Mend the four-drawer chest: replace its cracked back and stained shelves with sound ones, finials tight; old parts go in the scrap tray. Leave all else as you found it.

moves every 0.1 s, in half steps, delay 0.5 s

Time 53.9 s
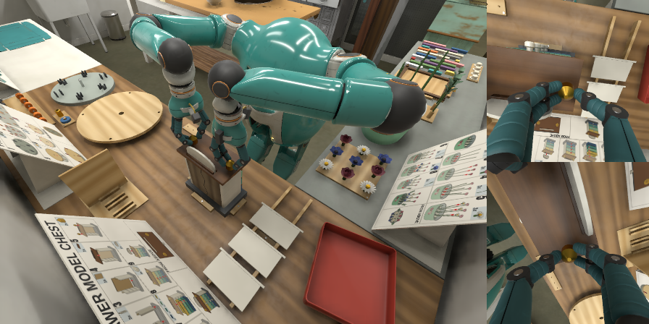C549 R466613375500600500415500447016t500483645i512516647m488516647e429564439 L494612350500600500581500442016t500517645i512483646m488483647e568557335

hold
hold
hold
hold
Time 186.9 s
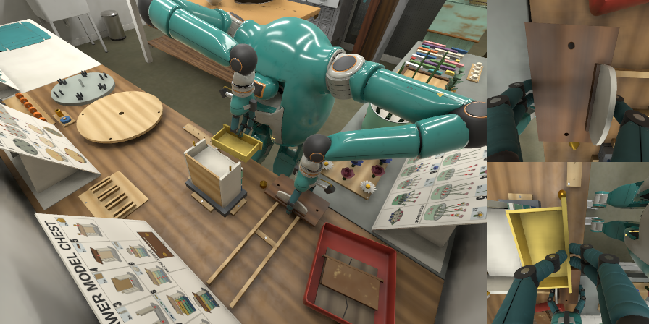C549 R501622390500600501559499581001t500491645i512508647m488509646e442549433 L549659351500600500435500424099t500559646i512443647m488444647e618572340

R496508489501512502500
R492504488500506500500
R492502488
R493500492
R501498502500496500500
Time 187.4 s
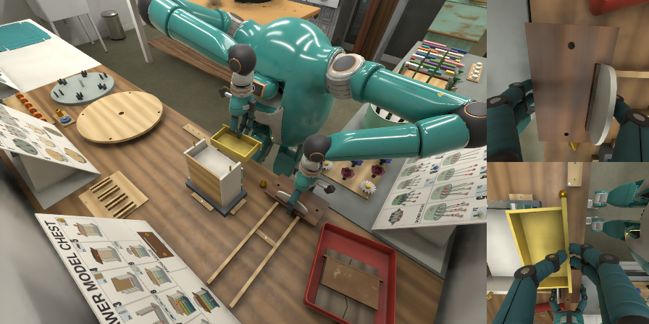C549 R502623389500600501562500579001t500491645i512508647m488509646e443549432 L549658351500600500435500424099t500559646i512443647m488444647e618572340

R506496511500494500500
R507492515498492501500
R506488513498490501500
R503490510
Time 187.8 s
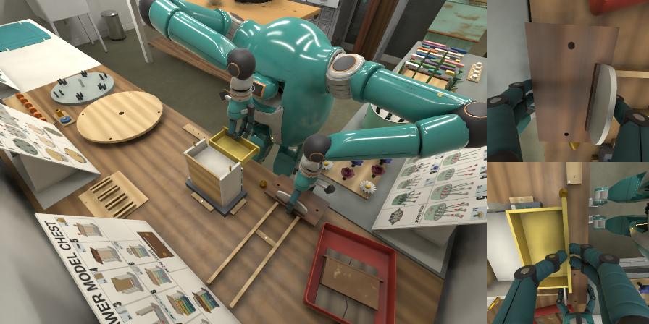C549 R500624386500600501565500576001t500491645i512508647m488509646e443549431 L549658351500600500435500424099t500559646i512443647m488444647e618572340

R501496504
hold
hold
R495502491502500499500
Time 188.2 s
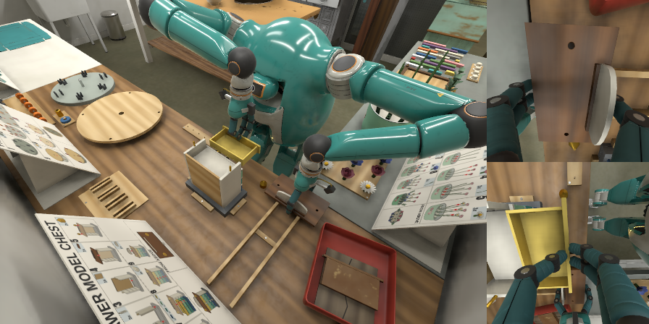C549 R501622388499600500561500579001t500491645i512508647m488509646e443548432 L549658351500600500435500424099t500559646i512443647m488444647e618572340

R488502483504500499500
R484502482
R484502484
R488502489500502500500
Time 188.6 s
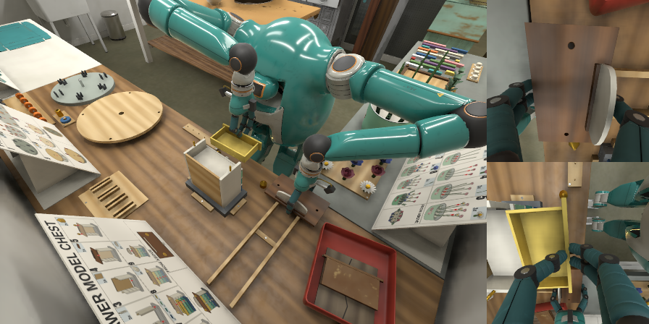C549 R501621389499600500560500580001t500491645i512508647m488509646e442548432 L549658351500600500435500424099t500559646i512443647m488444647e618572340

R491500492501504502500
R493500492501508502500
R496502489500510500500
R499502492500508500500
